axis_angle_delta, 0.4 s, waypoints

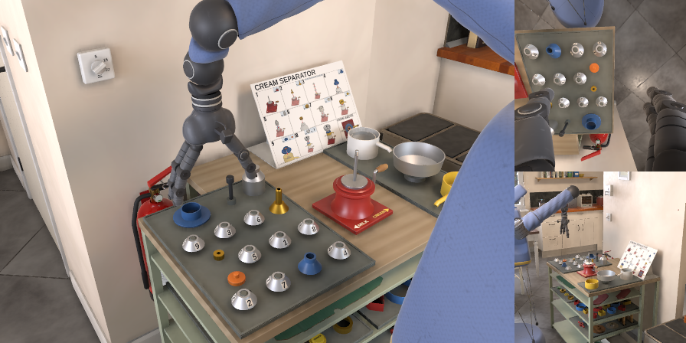R 616 279 293, 0 0 -100, 0 100 0, 152, tips 0 -92 177, 15 90 178, -15 90 178. Base. Camera -228 614 849, 76 -40 -51, -48 -88 -3

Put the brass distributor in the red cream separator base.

position: 0.0 0.0 0.0
base: 0.9 6.3 -5.0
